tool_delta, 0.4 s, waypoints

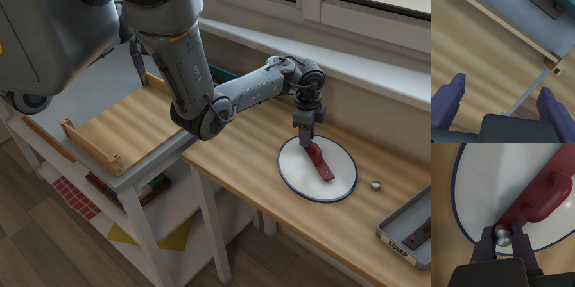R 145 812 857, 0 100 0, -46 0 -89, 24. L -269 661 1048, 0 100 0, 93 0 -37, 94. Base. Camera 1643, -9 68 73, 99 14 0

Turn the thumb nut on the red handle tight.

R499501502500500552476 L500500500 B500500500
